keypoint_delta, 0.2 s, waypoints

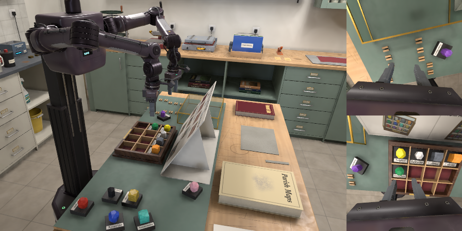R -84 530 1087, -1 100 1, -7 0 -100, 37. L 9 550 1405, 0 100 0, -54 0 -84, 50. Base. Camera 673, 1 45 89, 100 -2 0

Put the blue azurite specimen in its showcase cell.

R484481450479500509502500490 L500500500 B500500500
